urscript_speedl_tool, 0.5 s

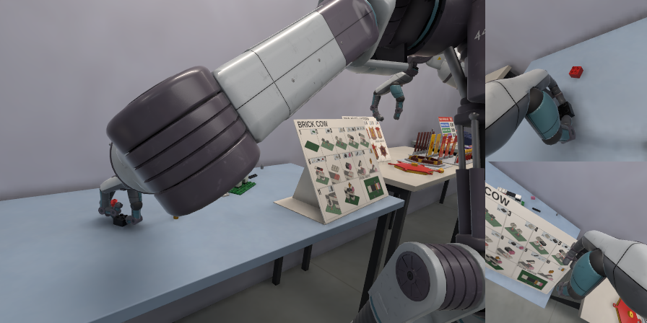R 582 56 1186, 15 98 -16, -64 22 74, 45, tips 21 26 153, 30 90 155, 5 91 154. L -305 387 759, 0 100 2, 94 0 -34, 16, tips 24 -31 134, 26 -80 136, 9 -54 93. Base. Camera 394, 2 24 97, 100 -9 0

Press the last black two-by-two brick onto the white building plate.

speedl(in_tool([0.000, 0.000, 0.000, 0.00, 0.00, 0.00]), a=5) # right
rq_move(159) # right
set_thumb([0.000, 0.000, 0.000]) # right
set_index([0.000, 0.000, 0.000]) # right
set_middle([0.000, 0.000, 0.000]) # right
speedl(in_tool([0.019, 0.007, -0.044, 0.00, 0.00, 0.00]), a=5) # left
rq_move(255) # left
set_thumb([0.002, -0.031, -0.010]) # left
set_index([0.006, 0.030, -0.015]) # left
set_middle([0.000, 0.002, -0.015]) # left
set_base([0.000, 0.000, 0.000])
